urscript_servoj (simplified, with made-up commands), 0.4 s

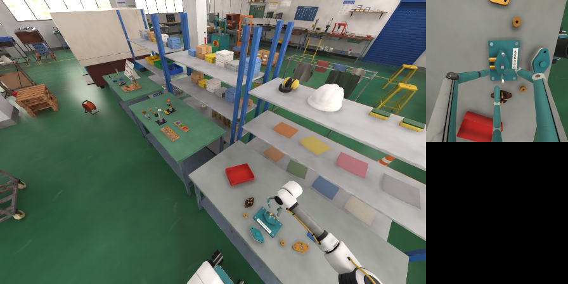R joints 81 21 -87 99 81 -91 -68, 566 12 995, 0 0 -100, -82 57 0, 42, tips 0 -26 199, 22 13 199, -26 15 199. Torso joints 458. Base. Camera 38 53 1986, 50 50 -71, 71 -71 0
servoj([1.4068, 0.3727, -1.5177, 1.7240, 1.4107, -1.5828, -1.1906])
rq_move(194)
set_thumb([0.000, -0.026, 0.199])
set_index([0.022, 0.013, 0.199])
set_middle([-0.026, 0.015, 0.199])
set_torso([0.458])
set_base([0.000, 0.000, 0.0000])

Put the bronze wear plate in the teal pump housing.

servoj([1.3826, 0.5940, -1.5194, 1.8026, 1.4035, -1.5515, -1.3014])
set_thumb([0.000, -0.027, 0.200])
set_index([0.023, 0.013, 0.200])
set_middle([-0.023, 0.013, 0.199])
set_torso([0.459])
set_base([0.000, 0.000, -0.0001])
